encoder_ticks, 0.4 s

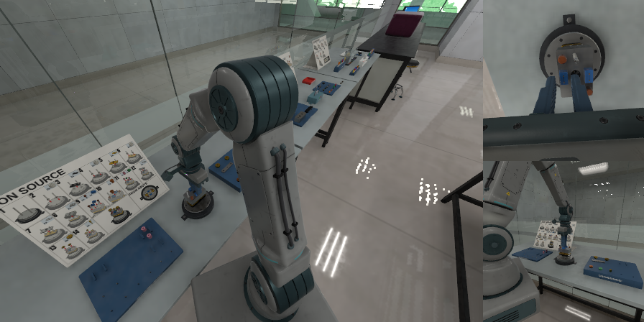R joints -6 17 14 121 -1 43 -100, 442 134 131, -3 5 -100, 87 50 0, 20. Torso joints 534. Base. Camera -1 120 698, 65 -26 -71, -37 -93 0
1982,2240,2202,3429,2036,2534,908,20,534,0,0,2048

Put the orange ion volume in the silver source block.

2020,2197,2175,3388,2051,2610,934,20,534,0,0,2048
